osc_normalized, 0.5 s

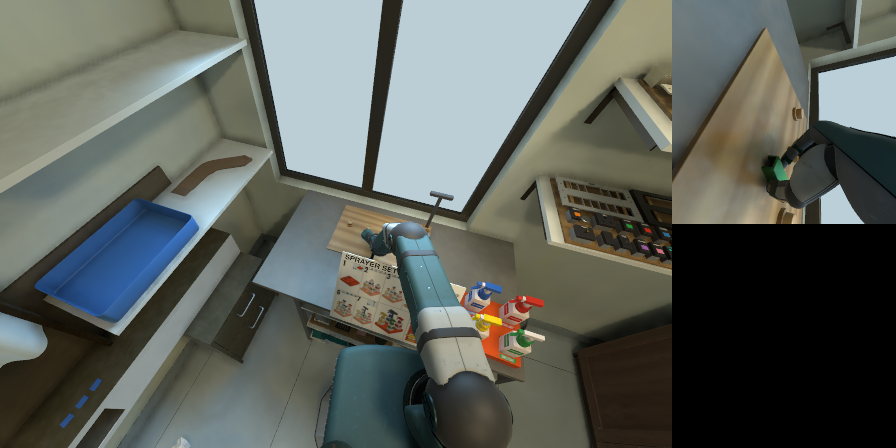R 718 133 24, 43 -37 -82, 64 76 0, 7, tips 15 30 124, 16 61 125, 6 43 72. Base. Camera 14 187 1028, 60 11 -79, 19 -98 0

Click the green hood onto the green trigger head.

[0.000, 0.000, 0.042, 0.000, 0.000, 0.000, 1.00, 0.002, 0.007, 0.002, 0.001, -0.008, 0.000, 0.001, 0.002, -0.031, 0.000, 0.000, 0.000]
